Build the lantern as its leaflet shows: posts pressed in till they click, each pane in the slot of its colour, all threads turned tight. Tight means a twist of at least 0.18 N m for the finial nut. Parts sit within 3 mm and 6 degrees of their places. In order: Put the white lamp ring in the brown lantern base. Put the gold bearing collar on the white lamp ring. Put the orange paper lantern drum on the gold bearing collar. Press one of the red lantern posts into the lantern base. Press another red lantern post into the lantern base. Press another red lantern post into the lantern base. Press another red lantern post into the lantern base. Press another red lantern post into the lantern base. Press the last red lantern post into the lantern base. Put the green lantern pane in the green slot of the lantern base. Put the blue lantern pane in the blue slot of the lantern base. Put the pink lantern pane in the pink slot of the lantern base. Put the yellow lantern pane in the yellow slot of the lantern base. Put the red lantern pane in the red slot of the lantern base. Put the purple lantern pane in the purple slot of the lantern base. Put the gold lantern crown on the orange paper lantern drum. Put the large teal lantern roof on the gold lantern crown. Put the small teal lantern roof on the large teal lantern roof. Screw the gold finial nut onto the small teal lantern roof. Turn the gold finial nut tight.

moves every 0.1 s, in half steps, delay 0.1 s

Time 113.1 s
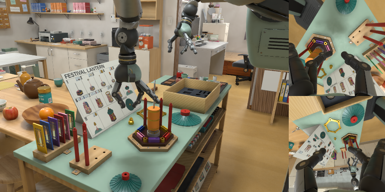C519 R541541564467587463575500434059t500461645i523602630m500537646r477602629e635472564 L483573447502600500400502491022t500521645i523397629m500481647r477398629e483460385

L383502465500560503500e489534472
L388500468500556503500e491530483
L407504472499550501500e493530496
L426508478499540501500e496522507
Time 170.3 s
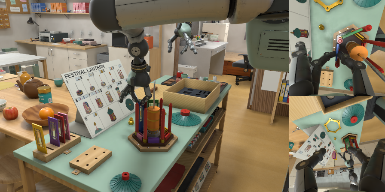C519 R541541564467587463575500434059t500461645i523602630m500537646r477602629e635473564 L496583480504598522588507452000t500509644i523413641m500493646r477421645e481496394

hold
Lt500486494m500521489r500501500
Lt500495498i500499500m500508497
L503500497500502500500t500501500m500500501r500499500
Lm500499500r500499500
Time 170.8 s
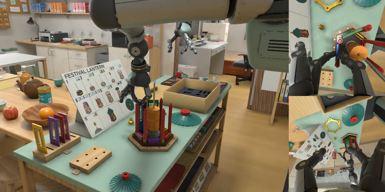C519 R541541564467587463575500434059t500461645i523602630m500537646r477602629e635473564 L496583480504598522588507452000t500509644i523413641m500492647r477422645e481495394

Lt500501500
Lt500501500i500501501m500500499
L500498497t500503500i500500501m500498499
Lt500508500i500495497m500493499r500492496
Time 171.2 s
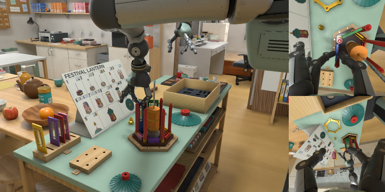C519 R541542564467587463575500434059t500461645i523602630m500537646r477602629e635473564 L496583480504598521587507452004t500511645i523412641m500490647r477421645e481495394

Lt500509500i500493495m500492500r500486492
Lt500506500i500491493m500494500r500485491
Li500494495m500498500r500487491
Li500490492r500489491
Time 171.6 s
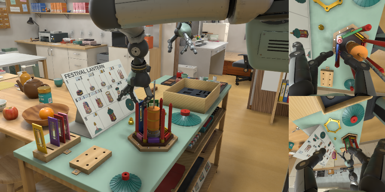C519 R541541564467587463575500434059t500461645i523602630m500537646r477602629e635473564 L496583480504598521587507452018t500519645i523407638m500483646r477408637e481495394

Li500490491r500492493
Li500491492
Li500496496r500497498
Li500496496
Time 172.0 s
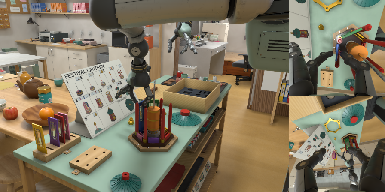C519 R541541564467587463575500434059t500461645i523602630m500537646r477602629e635473564 L496583480504598521587507452018t500519645i523401633m500483646r477399630e481495394

Li500496496
L501494499i500493494
L501490499
L503480497i500496496
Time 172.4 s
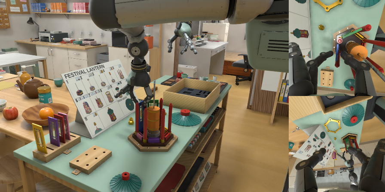C519 R541541564467587463575500434059t500461645i523602630m500537646r477602629e635473564 L496582480504598522587507452018t500519645i523400632m500483646r477397629e481495394

L501470496t500499500m500501500
L496458496500506500500m500502499
L490454496497518500500t500492497i500501500m500511496r500502501
L479464493496540501500t500498500i500497497m500502500r500500499
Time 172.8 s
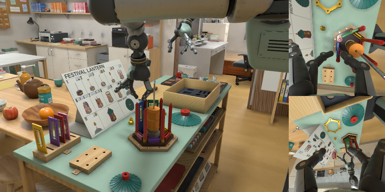C519 R541541564467587463575500434059t500461645i523602630m500537646r477602629e635473564 L496577480504598521586507450017t500518645i523401632m500484646r477398629e481492393

L466480489496560501500t500495498i500497497m500506498r500500499e503462514
Re496498501 L456494487493578501500t500502501i500495495m500496502r500498498e507446527
L450502487493588504500t500499500i500495496m500502500r500499500e514446542
L449504486494594506500t500494498i500498498m500509497r500501502e519462547
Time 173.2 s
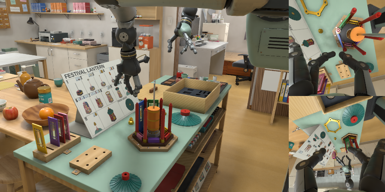C519 R541542564467587463575500434059t500461645i523602630m500537646r477602629e635472564 L488573478511599513550505414009t500515644i523403634m500488645r477398629e481482396

L448498487496596507500t500501501i500495496m500500501r500500501
L449502483497596506500m500495502
L448500485499598504500
L448500485497600503500r500498498
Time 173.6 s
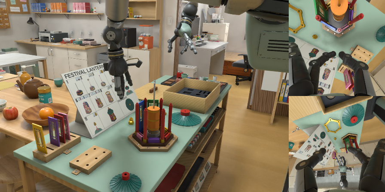C519 R541541564467587463575500434059t500461645i523602630m500537646r477602629e635473564 L476573475512599502481504402008t500514644i523400631m500489646r477399631e484475405

L450500485499598501500
L450500485500598500500i500498498
L448500485499600501500e521498538
L450500485499598501500e516508530
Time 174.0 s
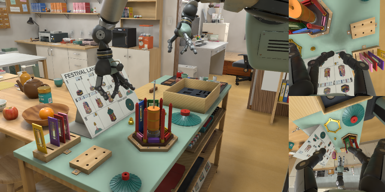C519 R541542564467587463575500434059t500461645i523602630m500537646r477602629e635473564 L465573472509599493419503442012t500516645i523399630m500486647r477399631e489471413

L452502483500598500500e510514521
L449502483500598500500e506516514
L449500483499598501500e501518507
L452500483500598503500e497516500
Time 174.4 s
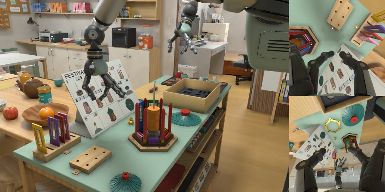C519 R541541564467587463575500434059t500461645i523602630m500537646r477602629e635473564 L453574469501599489401502511012t500516645i523399631m500486647r477399631e491472417

L452500483500600500500e494516494
L450500482499600501500e491516489
L450500482499598501500e491514489
L450498482499598504500e486516477
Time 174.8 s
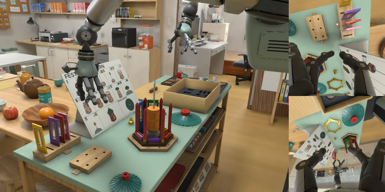C519 R541542564467587463575500434059t500461645i523602630m500537646r477602629e635473564 L442574465492599492435501576012t500516645i523399631m500486647r477399631e489475415

L452498483499600507500e482516468
L453498482499596507500e483510466
L453498482500592508500e483508463
L458500483501582507500
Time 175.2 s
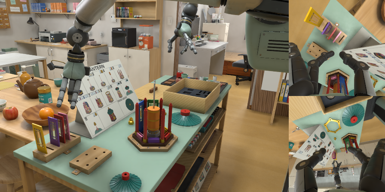C519 R541542564467587463575500434059t500461645i523602630m500537646r477602629e635473564 L432574463485599498494501600012t500516645i523399631m500486647r477399631e485476407

L466508486503570506500e489510472
L476514490503550503500e493518484
L486522492501530501500
L493516496501514501500
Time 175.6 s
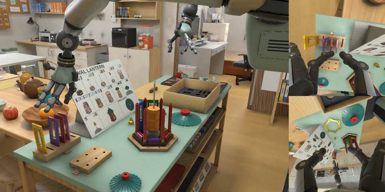C519 R541541564467587463575500434059t500461645i523602630m500537646r477602629e635473564 L424577460482598509547500588012t500516645i523399631m500486647r477399631e483478400

L500510497
hold
hold
hold
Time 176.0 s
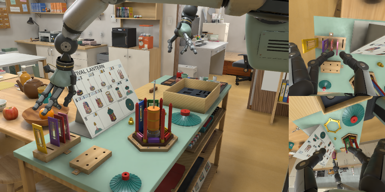C519 R541542564467587463575500434059t500461645i523602630m500537646r477602629e635473564 L423579460482598510550500586012t500516645i523399631m500486647r477399631e482479400

L504510499
L506520500
L507530501
L504534501
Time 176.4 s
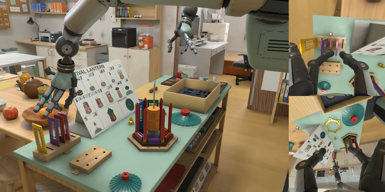C519 R541541564467587463575500434059t500461645i523602630m500537646r477602629e635473564 L423582461482598510550500587012t500516645i523399631m500486647r477399631e482481400

L504532499
L503524497
L504514496
hold
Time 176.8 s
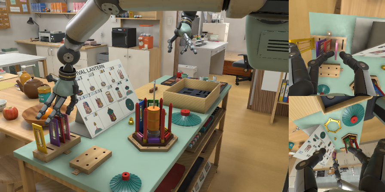C519 R541542564467587463575500434059t500461645i523602630m500537646r477602629e635473564 L424589461482598510550500587012t500516645i523399631m500486647r477399631e483485402

hold
L500498497
hold
hold
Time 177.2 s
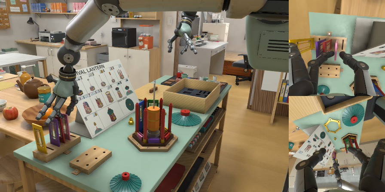C519 R541541564467587463575500434059t500461645i523602630m500537646r477602629e635473564 L424589461482598510550500587012t500516645i523399631m500486647r477399631e483486402

Lt500497500i500498498m500503500r500498498
Lt500496500m500505500
Lt500495500
Lt500495500m500505500r500498498
